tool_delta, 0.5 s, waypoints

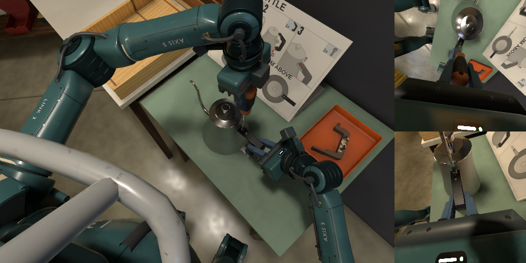R 96 660 238, -54 61 59, 74 0 67, 22. L 59 473 281, 11 99 -9, 62 0 79, 32. Base. Camera 782, -10 91 40, 99 11 0

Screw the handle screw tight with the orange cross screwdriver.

R501500500500500500479 L500501502500516499469 B500500500
